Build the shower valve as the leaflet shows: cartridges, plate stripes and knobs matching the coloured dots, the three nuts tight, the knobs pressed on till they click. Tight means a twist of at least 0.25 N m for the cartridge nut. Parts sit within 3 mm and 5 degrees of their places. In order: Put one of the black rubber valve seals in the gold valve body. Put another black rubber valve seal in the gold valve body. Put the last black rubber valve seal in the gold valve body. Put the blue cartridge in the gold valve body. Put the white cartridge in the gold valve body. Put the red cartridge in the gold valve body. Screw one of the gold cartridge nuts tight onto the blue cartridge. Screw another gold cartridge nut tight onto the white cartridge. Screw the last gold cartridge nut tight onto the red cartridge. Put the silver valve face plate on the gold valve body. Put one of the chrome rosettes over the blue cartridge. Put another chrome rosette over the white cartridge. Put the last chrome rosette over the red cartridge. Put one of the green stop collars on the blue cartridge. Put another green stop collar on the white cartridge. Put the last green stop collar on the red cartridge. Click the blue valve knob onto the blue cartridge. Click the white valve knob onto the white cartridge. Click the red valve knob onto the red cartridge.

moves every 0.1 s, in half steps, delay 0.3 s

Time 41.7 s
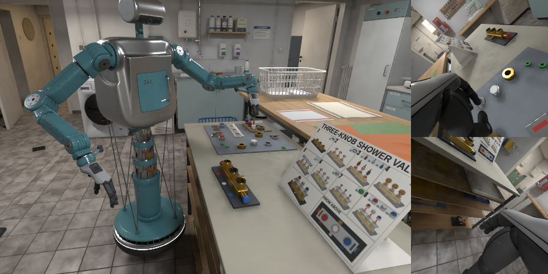C521 R409636443500600500581500441096t515488623i521606624m504606625e335562495 L572601594500600500475500597006t518468607i518437608m506457574e510561655

L541520602500462500500
L538524604502462499500
L535528603502462499500
L532534603502462499500
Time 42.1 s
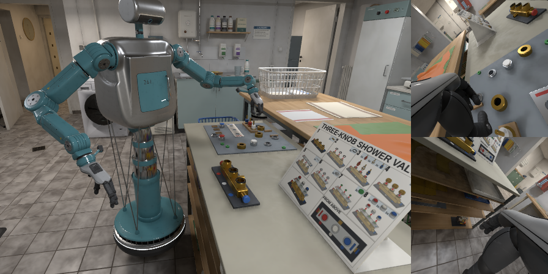C521 R409636443500600500581500441096t515488623i521606624m504606625e335562495 L581605616500600499448501586006t518468607i518437608m506457574e506559664

L530540599502464499500
L524550587502470499500
L517556567501476502500
L509548537501486502500
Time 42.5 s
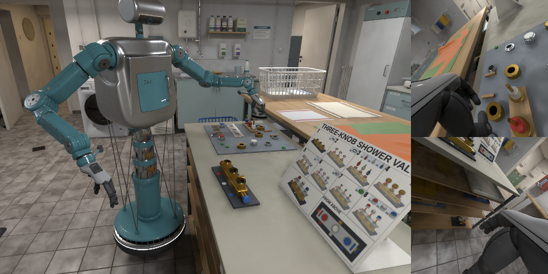C521 R409636443500600500581500441096t515488623i521606624m504606625e335562495 L587610635500600499429500570006t518468607i518437608m506457574e503558669

L503536512502494499500
L501520502
hold
hold
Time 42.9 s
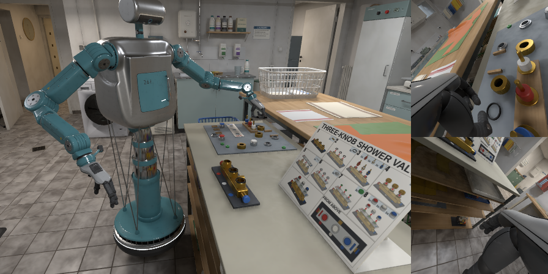C521 R409636443500600500581500441096t515488623i521606624m504606625e335562496 L591621649499600499418500557006t518468607i518437608m506457574e503559667

hold
hold
L497512499
L497526499
L496540498
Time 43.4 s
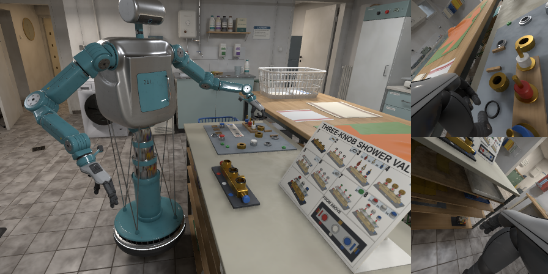C521 R409636443500600500581500441096t515488623i521606624m504606625e335562496 L591623650500600500417500556006t518468607i518437608m506457574e504560665

L496544498
L496538498
L497524499
L499512498
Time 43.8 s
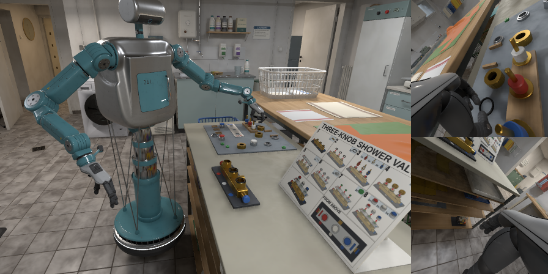C521 R409636443500600500581500441096t515488623i521606624m504606625e335562496 L591628650500600500417500556006t518468607i518437608m506457574e504562663

L500504500
hold
hold
Lt500495500i500505501
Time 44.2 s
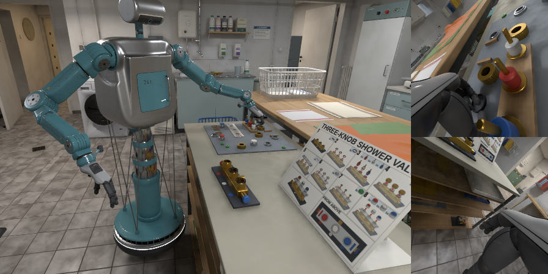C521 R409636443500600500581500441096t515488623i521606624m504606625e335562496 L590634649500600500417500556006t518468607i518437608m506457574e505563660

hold
Li501505500
Li501506500
Li501506500
Lt500499499i501506499
Lt500498500
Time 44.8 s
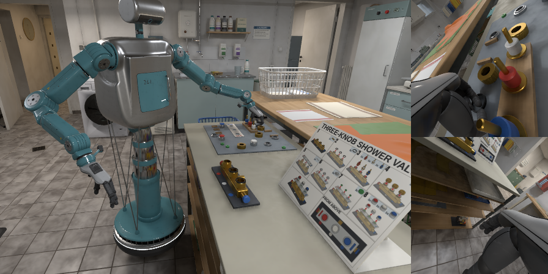C521 R409636443500600500581500441096t515488623i521606624m504606625e335562496 L590634649500600500417500556000t518464607i518442609m506457574e505563660

L500502500t500497500i500502499
Lt500501500
Lt500499499i500503499m500500499
Lt500498498i500504498m500500497
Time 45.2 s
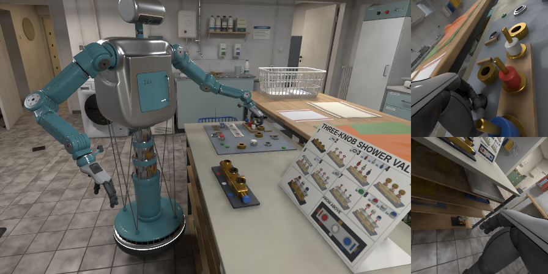C521 R409636443500600500581500441096t515488623i521606624m504606625e335562496 L590634649500600500417500556000t518463606i520448608m506457574e505563660

hold
Lt501497498i501503498m500500497
L500494500t500498499i500502499m500500497
L500484500m500500497
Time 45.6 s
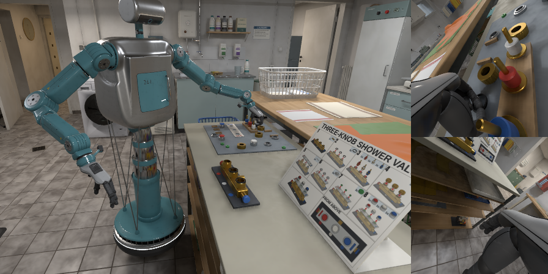C521 R409636443500600500581500441096t515488623i521606624m504606625e335562496 L590634649500600500417500556000t518463606i519449608m506457573e505563660

L500464500
L500442500
L500420500
L500404500
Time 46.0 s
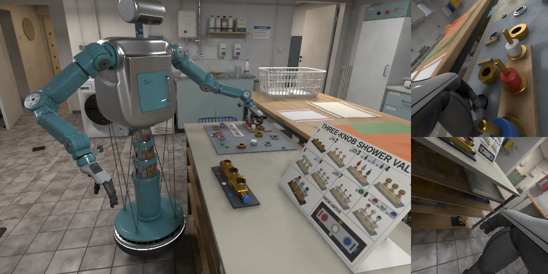C521 R409636443500600500581500441096t515488623i521606624m504606625e335562496 L590633649500600500417500556000t517463606i519449608m506456569e504563661

L500404500
L500412500t501497499
L500430500i501503498
L500452500t500498499
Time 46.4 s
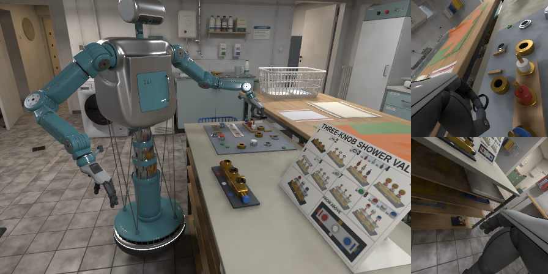C521 R409636443500600500581500441096t515488623i521606624m504606625e335562496 L590620649500600500417500556000t517463606i519449608m506456568e501559670

L500474500
Li500502499
hold
hold
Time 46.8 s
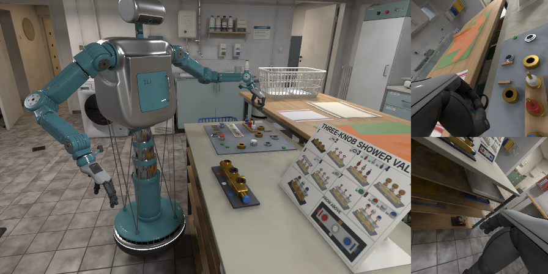C521 R409636443500600500581500441096t515488623i521606624m504606625e335562496 L590602649500600500417500556000t518463606i520449608m506456568e501553675

B502498500
B509492500
B518482499
B527473499
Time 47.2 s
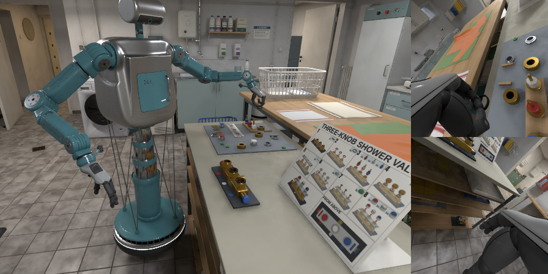C521 R409636443500600500581500441096t515488623i521606624m504606625e335562496 L590601649500600500417500556000t517463606i519450608m506457568e501552675

B534466499
L501498497 B539461499
B543457499
B544456499
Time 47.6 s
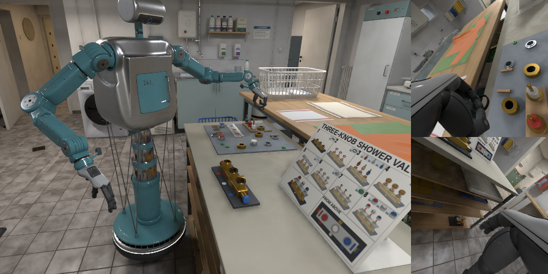C521 R411636433500600500581500441096t515488623i521606624m504606625e336562486 L592601639500600500417500556000t517463606i519450608m506457568e503552665

B543457499
B540460498
B536464499
B529471499
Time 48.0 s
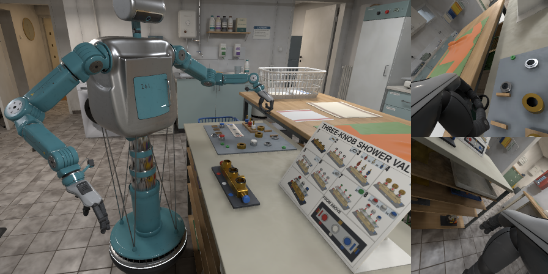C521 R414636411500600500580500440096t515488623i521606624m504606625e340562461 L595601617500600500418500557000t517463606i519450608m506457568e507552639

B521479499
B512488500
hold
hold
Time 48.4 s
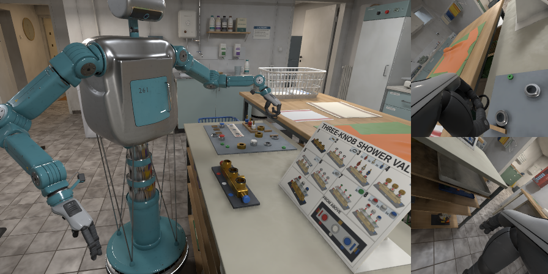C521 R417636385500600500580500440096t515488623i521606624m504606625e343562438 L600601589500600500418500557000t517463606i519450608m506457568e511552617

hold
hold
hold
hold
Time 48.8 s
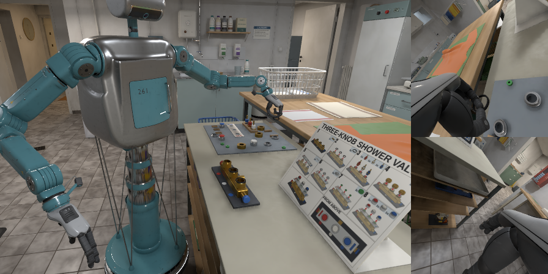C521 R417636381500600500580500440096t515488623i521606624m504606625e343562434 L600601586500600500418500557000t517463606i519450608m506457568e511552612

hold
E506500
E526500
E554500
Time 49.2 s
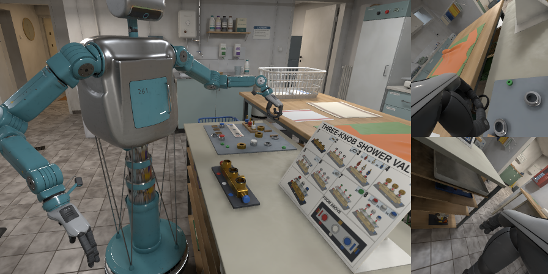C521 R417636381500600500580500440096t515488623i521606624m504606625e343562434 L600601586500600500418500557000t517463606i519450608m506457568e511552613

E576500
E579500
E559500
hold
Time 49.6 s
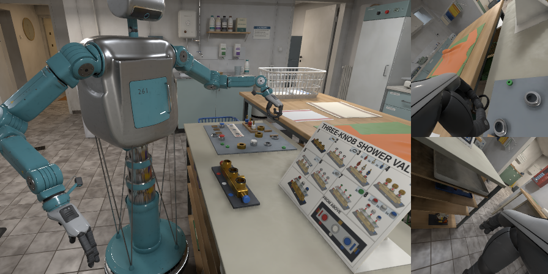C521 R417636381500600500580500440096t515488623i521606624m504606625e343562434 L600601586500600500418500557000t517463606i519450608m506457568e511552612

hold
hold
hold
hold
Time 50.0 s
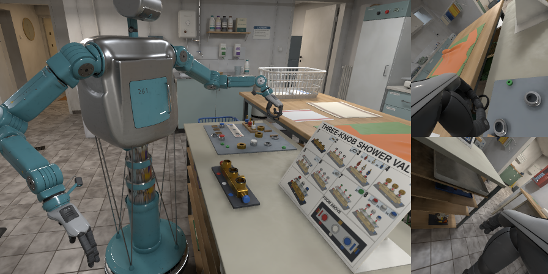C521 R417636381500600500580500440096t515488623i521606624m504606625e343562434 L600601586500600500418500557000t517463606i519450608m506457568e511552612

hold
L500488500
L500480498
L494480491500504500500
L484488479502508500500
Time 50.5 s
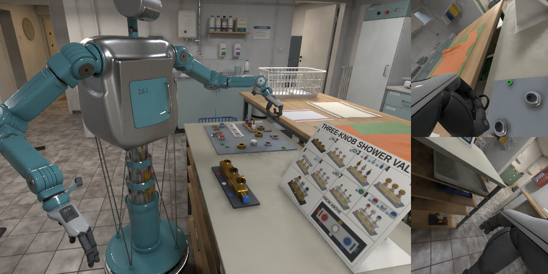C521 R417636381500600500580500440096t515488623i521606624m504606625e343562434 L600601586500600500418500557000t517463606i519450608m506457568e511552612

L470494459504518499500
L454498440506526497500
L442500421506532497500
L437502412508536499500
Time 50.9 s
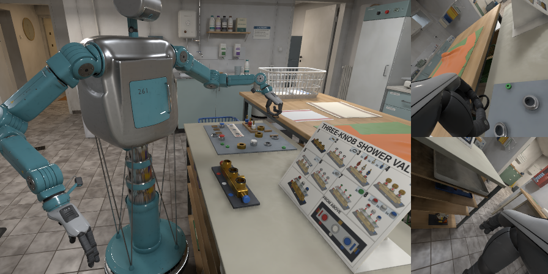C521 R417636381500600500580500440096t515488623i521606624m504606625e343562434 L598597583500600501420500560000t517463606i519450608m506457568e511551614

L436504410508538499500
L436504410508538500500t501497499
L436504408508538500500i500503498
L436504408508538500500t501496499m500499499
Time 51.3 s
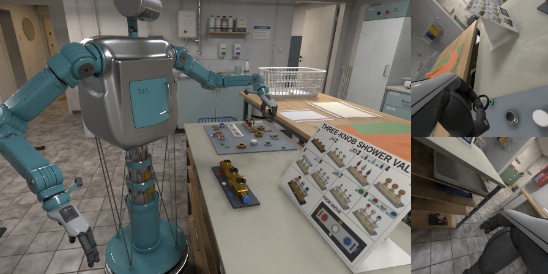C521 R417636381500600500580500440096t515488623i521606624m504606625e343562434 L588597568503600505434498575000t517463606i519449608m506457568e508553615

L434504409508538500500i501504498m500499498
L434504411508538500500m500499498
L436506410509536502500m500500498
L436508408511536502500t501496498
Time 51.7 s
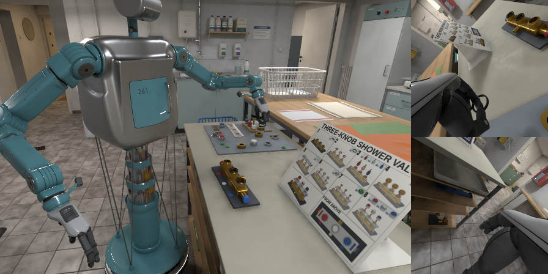C521 R417636381500600500580500440096t515488623i521606624m504606625e343562434 L573598547506599512461492592000t517462606i519449608m506456567e510554613

L436508408511536502500
L436508410511538504500
L436510410511538504500
L434510409511536504500
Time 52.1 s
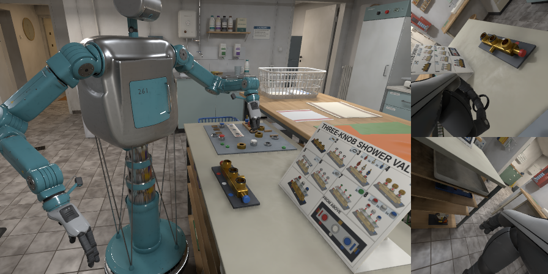C521 R417636381500600500580500440096t515488623i521606624m504606625e343562434 L559599528510598518487484598000t517462607i520450608m506456565e515558604

L434512409511536504500
L436514410511536506500
L436518410511536506500
L437524412511534506500
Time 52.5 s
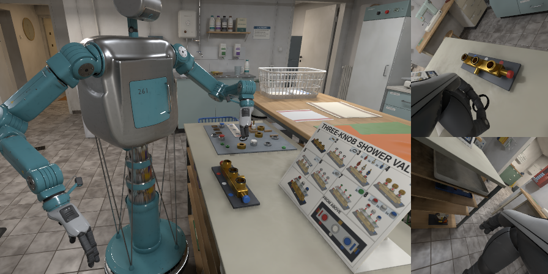C521 R417636381500600500580500440096t515488623i521606624m504606625e343562434 L545601509513597523514475596000t518462607i520450608m506456565e520564587

L447528427511528504500
L459532445507522503500
L478532470503512504500
L492528489500504502500
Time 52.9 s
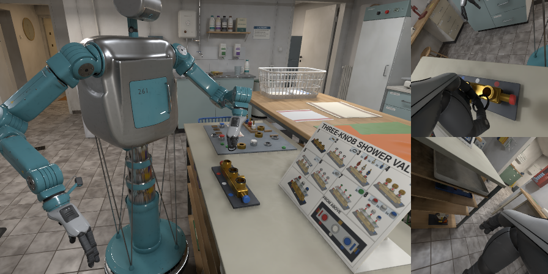C521 R417636381500600500580500440096t515488623i521606624m504606625e343562434 L532606490515595528538468587000t518462606i520450608m506456565e522567566

L500518500
hold
L500500500
hold
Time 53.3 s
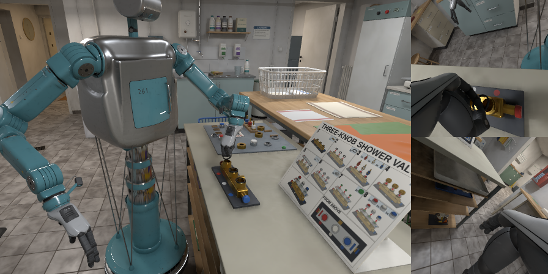C521 R418636381500600500580500440096t515488623i521606624m504606625e343562434 L528612485516594530546466582000t518462606i520450608m506456565e520569557

L500502500
L498510502
L494518503
L497518505
L501514504
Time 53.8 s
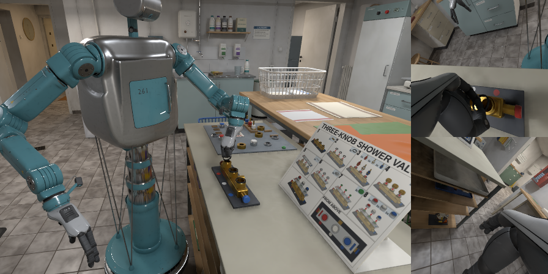C521 R417636381500600500580500440096t515488623i521606624m504606625e343562434 L528613485516594529545467583000t518462606i520450608m506456565e520569558

L503512504
L503512504
L503510506
L503504506
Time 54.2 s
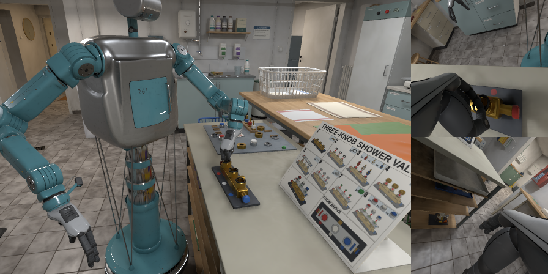C521 R417636381500600500580500440096t515488623i521606624m504606625e343562434 L528616486516594529545467583000t518462606i520450608m506456565e519570559

hold
L500500502
hold
hold
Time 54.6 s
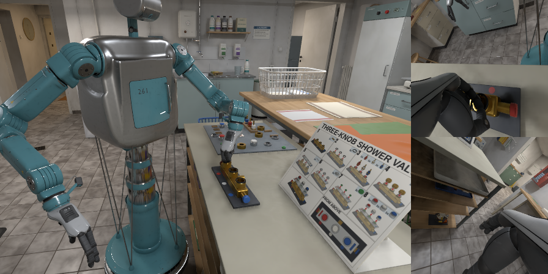C521 R417636381500600500580500440096t515488623i521606624m504606625e343562434 L528618487516594529545467583000t518462607i520450608m506456565e518571559

Lt501497498i500503498
L500498500t500499499i500501499
Lt500501500i500499500
L500496500t500502500
L500492500t500503500i500498500
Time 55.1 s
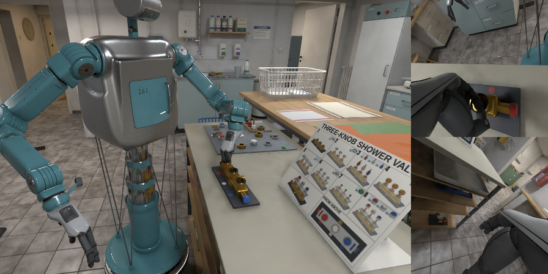C521 R417636381500600500580500440096t515488623i521606624m504606625e343562434 L528618487516594529545467583000t518462607i519449608m506456565e518571560

L500486500t500507501i499490500m500501504
L500480500t500506500i498488499m500500506
L500476500t500503500i499492500m500500506
L502478500493500503500m500500505
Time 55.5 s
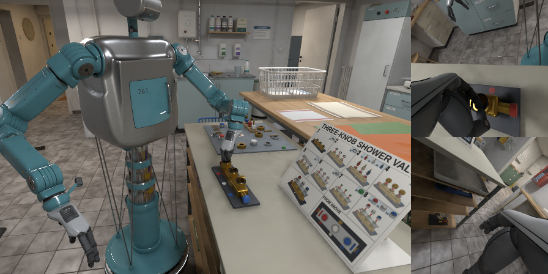C521 R417636381500600500580500440096t515488623i521606624m504606625e343562434 L528617487516594529545467583000t518464606i519448608m506456565e519570560

L502482502485500509500t500499500
L501484504478500512500i500501500m500500502
L501484506472500515500
L503484506472500515500e487512537
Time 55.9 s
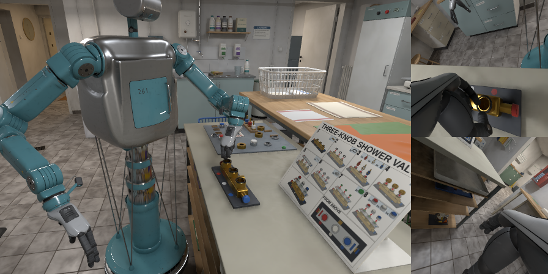C521 R417636381500600500580500440096t515488623i521606624m504606625e343562434 L528612487515595527546469583007t518469607i518437608m506456572e520569560

L503486504476500513500
L502492502481500510500
L502496502489500506500
L502498502494500503500
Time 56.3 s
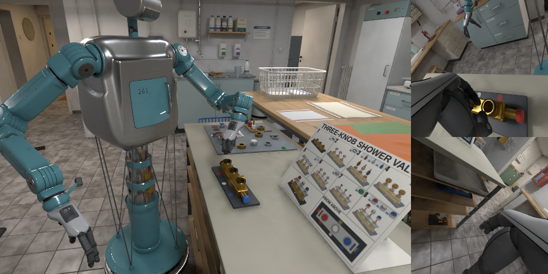C521 R417636381500600500580500440096t515488623i521606624m504606625e343562434 L528609487507599512548486587006t518468607i518438608m506456574e518571568

hold
hold
hold
hold
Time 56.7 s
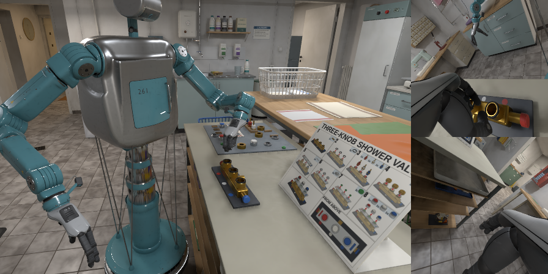C521 R417636381500600500580500440096t515488623i521606624m504606625e343562434 L529607487500600500548500588006t518468606i518438608m506456574e517572571

hold
Lt500503504i499495506m500500505
Lt500515514i498482515m499495523
Lt500528517i500469516m498472543
Lt500533512i506465508m497448543
Lt499527503i506479501m501445525
Lt498515499i505491499m503467506
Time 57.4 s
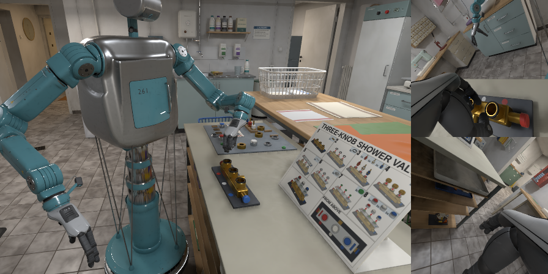C521 R417636381500600500580500440096t515488623i521606624m504606625e343562434 L529608487500600500548500588015t518473613i517430617m507457583e517572571

Lt498508498i503496499m502485499
hold
hold
hold
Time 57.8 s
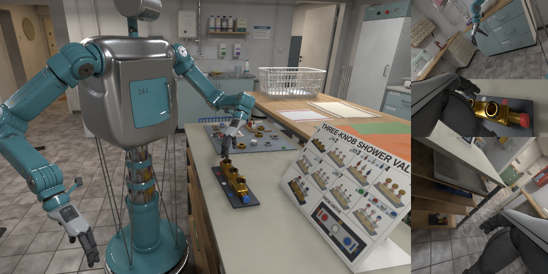C521 R417636381500600500580500440096t515488623i521606624m504606625e343562434 L529608487500600500548500588095t517508624i522397625m505399626e517572571

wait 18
L502498510500496500500t500490502i500505501m500506501
L504494524500490500500t500484502i500511501m500512501
L513494548500482500500t500484501i500510500m500512500
L521494569500474500500t500489500i500506499m501511500
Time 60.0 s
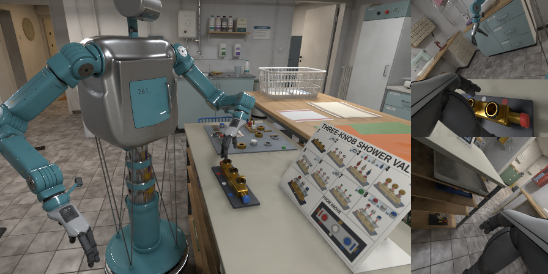C521 R417636381500600500580500440096t515488623i521606624m504606625e343562434 L529608487500600500548500588096t515512623i524395625m506394625e517572571

L525496587500468500500t500490500i500507499m501512500
L526496595500464500500t500487500i500510500m500512500
L529498598500462502500t500488500i500511500m500512500
L529498598500462502500i500511500m500511500
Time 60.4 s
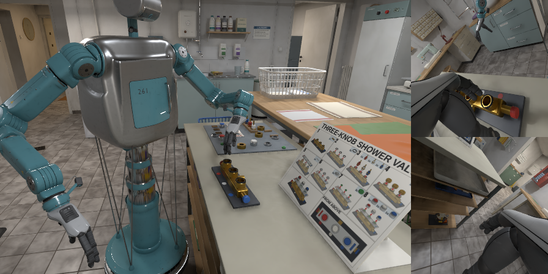C521 R417636381500600500580500440096t515488623i521606624m504606625e343562434 L531606496500600500537500593072t516495625i524408626m506408625e515571581

L529498600500462500500t500498500i500506500m500505500e458460591
L529498600500462500500t500498500i500505500m500503500e455458584
L527498601502462500500i500502499m500502499e451458576
L527500599502462500500t500494499i500504499m500505499e447464565
